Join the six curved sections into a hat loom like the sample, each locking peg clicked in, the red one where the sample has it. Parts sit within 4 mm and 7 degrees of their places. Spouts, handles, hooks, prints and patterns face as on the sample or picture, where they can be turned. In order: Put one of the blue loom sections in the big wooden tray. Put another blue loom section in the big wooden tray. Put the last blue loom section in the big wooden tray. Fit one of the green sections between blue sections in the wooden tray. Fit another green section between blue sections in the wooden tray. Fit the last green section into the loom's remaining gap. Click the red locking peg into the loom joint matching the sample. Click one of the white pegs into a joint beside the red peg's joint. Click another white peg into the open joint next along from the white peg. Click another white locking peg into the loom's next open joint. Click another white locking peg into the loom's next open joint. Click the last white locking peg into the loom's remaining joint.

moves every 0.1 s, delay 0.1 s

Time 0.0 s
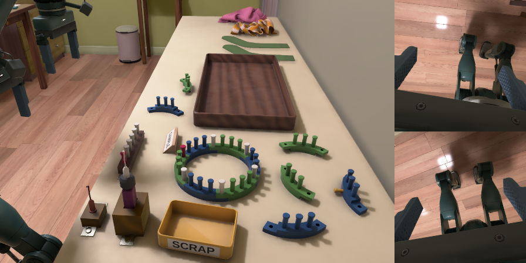C532 R402589393499600500479500402110e379547323 L411578460500600500480500402110e367527520

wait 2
L500500499498498500500
L501499497495495500500
L501499495492492501500
L502498493489488501500e494503506
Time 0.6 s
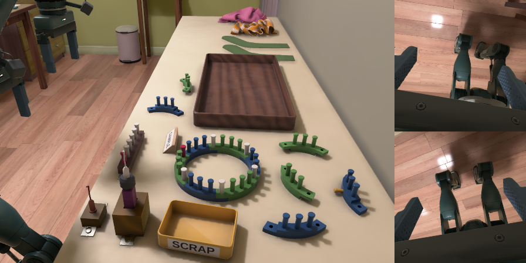C532 R402589393499600500479500402110e379547323 L411578459500600495484495401110e366528520

L503496491486484502500e491504508
L504493489483481503500e490506510
L507491488480478504500e490510512
L509487487476475505500e489512514
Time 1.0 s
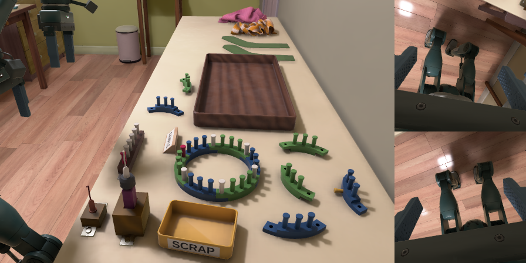C532 R402589393499600500479500402110e379547323 L413576455500596473509474404110e363530524

L512482486473472507500e489514516
L515476487470470510500e489516516
L519471490466468514500e489520517
L524466494463467517500e489522517
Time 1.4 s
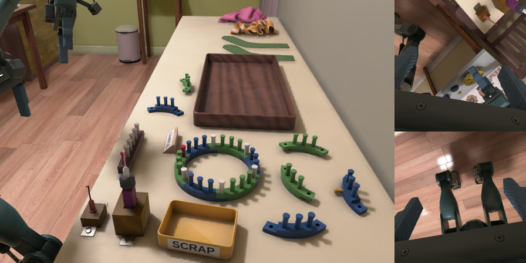C532 R402589393499600500479500402110e379547323 L418568449507578438550444434110e359535530

L528461500460466521500e490524517
L533458508457466525500e491527517
L537456517453467529500e493530516
L541458527450469533500e495532515
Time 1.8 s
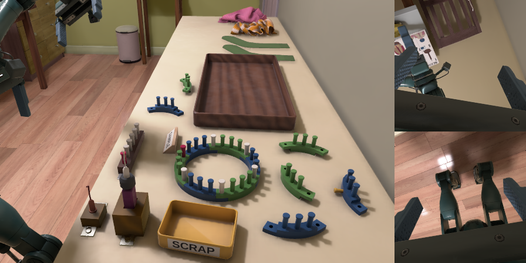C532 R402589393499600500479500402110e379547323 L431551450527537411586449505110e355545537

L545463538446472536500e498534513
L549471547443475539500e501535511
L552484553440479542500e505536509
L553499556438482544500e510536506
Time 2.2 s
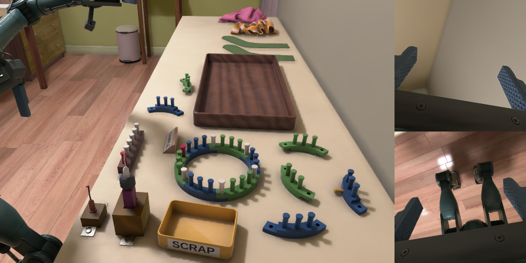C532 R402589393499600500479500402110e379547323 L451537467556488418581527552110e353559543

L553516555438485545500e512536504
L550531549438487545500
L543542539441487544500
L533547528447487541500
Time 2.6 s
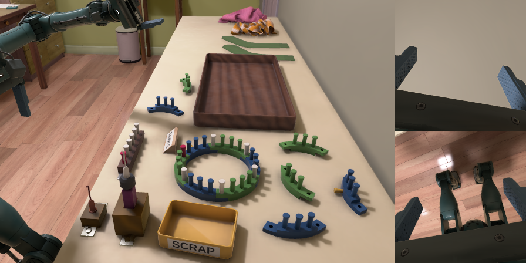C532 R402589393499600500479500402110e379547323 L472545488585477452528596503110e358574545

L521547521454486537500
L510547517459484534500
L501548515463482532500
L495549515467480531500
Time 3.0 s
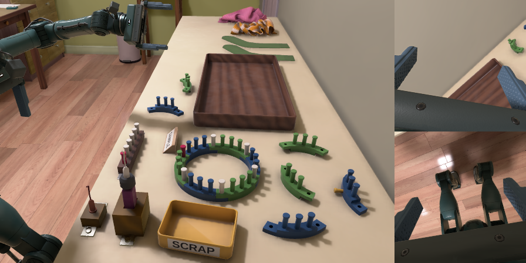C532 R402589393499600500479500402110e379547323 L480565496598505479484580442110e362579544

L491551516470479531500
Re500500501 L489552520475478531500e509504497
L490551524482479531500e512504497
L491546524488483530500e517504495
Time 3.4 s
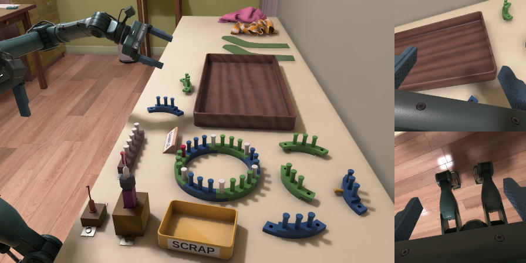C532 R402589393499600500479500402110e379547323 L477586503590543499479541411110e365582543

L490541518491488529500e518504494
L488533512494491527500e518501494
L485526506495494526500e518499493
L483519502496496524500e517497493
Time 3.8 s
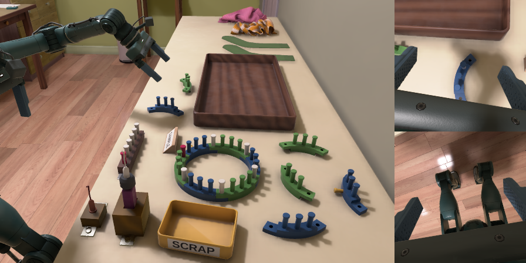C532 R402589393499600500479500402110e379547323 L472603510564577505482521404110e371583540

L481514500496498523500e516495493
Re500499501 L481509498496499522500e515493492
L481504497497500520500e514492493
Re499498500 L482499497498500518500e513491493
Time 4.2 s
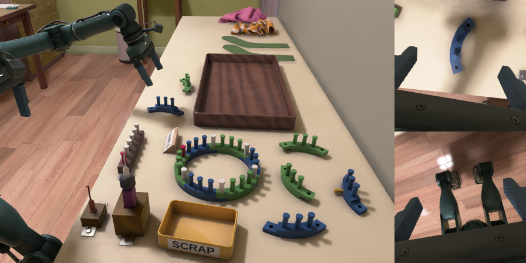C532 R402589393499600500479499402110e379546323 L464608510536593502480510403110e378581537

L484497497498501516500e511491493
Re501504500 L486495498499502514500e510491493
L488494498499502512500e508490494
L490493499500502510500e509493494
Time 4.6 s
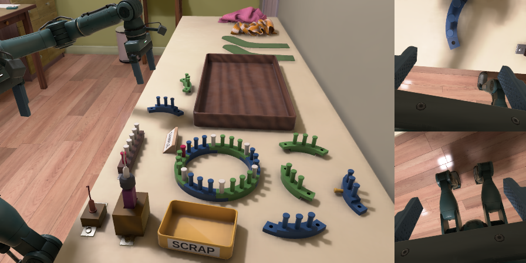C532 R402589393499600500479500402110e379546323 L458606509514599500476503403110e383577534

L492493499500502508500e507493495
L494494499500502506500e505493496
L496495499500501505500e505494496
L497496500501501504500e503496497
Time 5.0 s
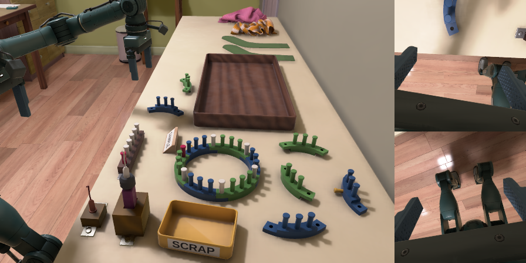C532 R402589393499600500479499402110e379547323 L455603509503600500474500404110e385574532

hold
L499499500
hold
hold
R497500493500501500500 L504506502500500500460
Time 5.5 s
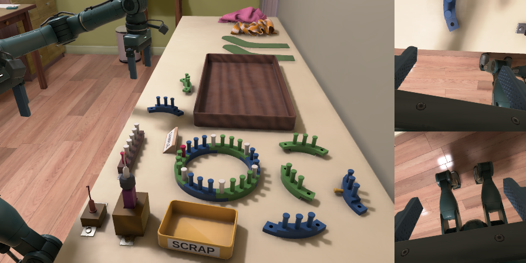C532 R402589393499600500479500402110e379547323 L454602509500600500473500404110e386573532

R492500484500502500500 L508514505499500500460
R487499473500504500500 L514524509499499500460
R483499465500506500500 L519531511500499500460
R480499457500507500500e471504462 L521535512500499500460
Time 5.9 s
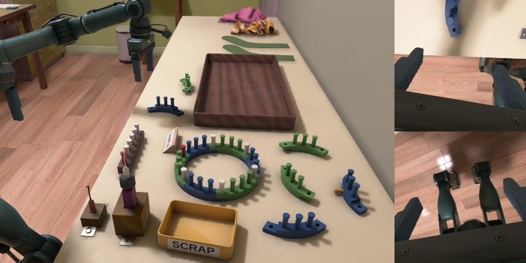C532 R399589387499600500476500403110e375548317 L457608511500600499474499404090e387574531

R478499454500507500500e466506460 L520534512500500500466
R477499453500507500500e463509461 L514527509
R477499452500507500500e460512464 L508520505
R477499452499507501500e458513467 L503510502
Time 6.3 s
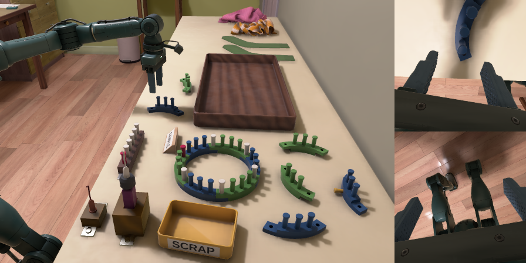C532 R390588368500600500466500406110e362550300 L465622515499600499474499404054e392577528

R478499453499507501500
R479499456500506500500
R481499460500506500500
R485500469499505501500 L500500500500499500500
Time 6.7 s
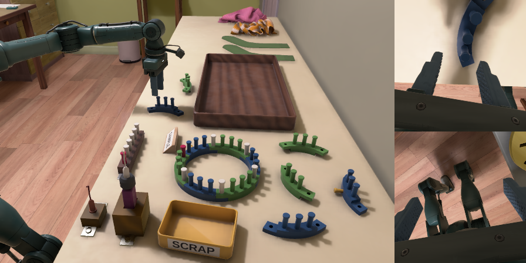C532 R380588348500600500457501410110e343557287 L466624516500600499474499404047e392578528

R490500479499503501500
R496500490
R499499497
hold
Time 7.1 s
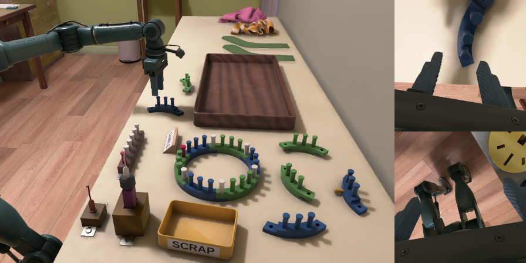C532 R375588339500600500452500412110e334562283 L466624516500600499475499403047e392578528

hold
L505505498500500500494
L509511496
L514519494501501499500
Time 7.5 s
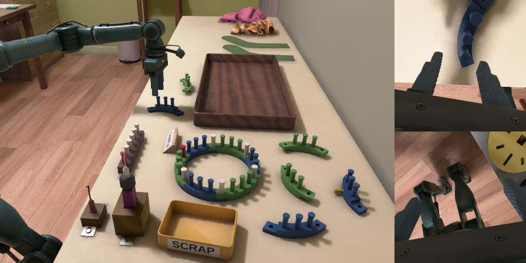C532 R375588339499600500452500412110e334562283 L467625516500600499475499403047e392579527

L515524494
L512525496
L508524497
L504520499
